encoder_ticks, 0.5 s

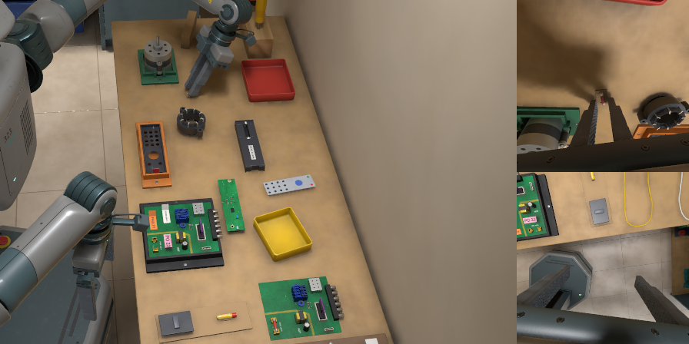R joints 136 67 -108 131 -61 98 -118, 394 -342 951, 0 0 -100, 0 -100 0, 128. L joints 104 70 -105 104 -63 99 -116, 452 421 805, -37 -21 -91, 50 -87 0, 22. Torso joints 503. Camera 670 -1150 2207, 0 68 -73, 99 11 10
3593,2815,819,3534,1352,3160,710,128,3237,2841,850,3226,1328,3170,729,22,503

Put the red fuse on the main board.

3593,2814,819,3533,1352,3160,709,128,3244,2839,828,3228,1326,3155,724,0,503
